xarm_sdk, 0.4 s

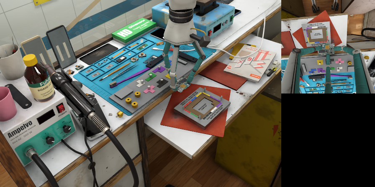R 635 2 832, 2 1 -100, 57 82 2, 38, tips 0 -32 199, 25 16 200, -13 7 200. Base. Camera 235 498 1339, 57 -49 -65, -70 -71 -8
arm.set_servo_cartesian([635.2, 1.5, 832.0, 179.0, 0.8, 145.0])
arm.set_gripper_position(185)
arm.move_thumb(0.0, -32.1, 199.3)
arm.move_index(24.5, 15.9, 199.6)
arm.move_middle(-12.9, 7.5, 199.7)
base.move(0.0, 0.0, 0.0)

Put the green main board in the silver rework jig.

arm.set_servo_cartesian([583.5, -46.3, 767.4, 179.4, 0.3, 145.0])
arm.set_gripper_position(114)
arm.move_thumb(0.0, -20.0, 196.7)
arm.move_index(9.3, 5.7, 194.8)
arm.move_middle(1.4, -0.5, 194.1)
base.move(0.0, -0.2, 0.0)
